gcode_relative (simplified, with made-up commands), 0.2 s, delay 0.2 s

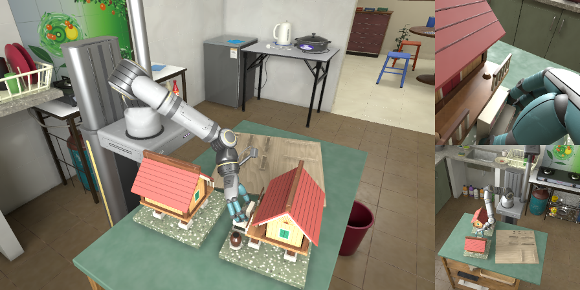R 582 -139 79, 55 8 -83, 15 -99 0, 37, tips 14 12 105, 18 62 105, 3 61 105. Base. Camera 813 -649 641, -46 72 -52, 84 54 -1

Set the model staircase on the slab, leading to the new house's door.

G91 G1 X0.2 Y-0.3 Z-4.2 A0.0 B-0.2 C0.1 S22.8
